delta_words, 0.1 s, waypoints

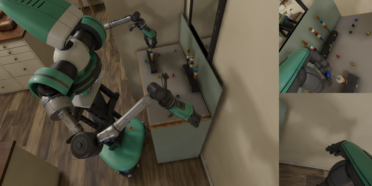R 92 707 391, 0 100 0, 97 0 -23, 96, tips 15 -12 123, 21 106 124, 4 106 125, -13 107 122, -28 104 102. L -35 802 1048, -1 100 0, -86 -1 51, 11, tips 14 -31 124, 24 -56 125, 6 -58 125, -10 -43 56, -22 -42 51. Base. Camera 1865, -11 78 61, 99 14 0

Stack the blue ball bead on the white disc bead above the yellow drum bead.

R right 0 L down 8 tipaway 3 tipleft 4 close 11t500490498i499505498m500504498r499500500l500500500 B500500500
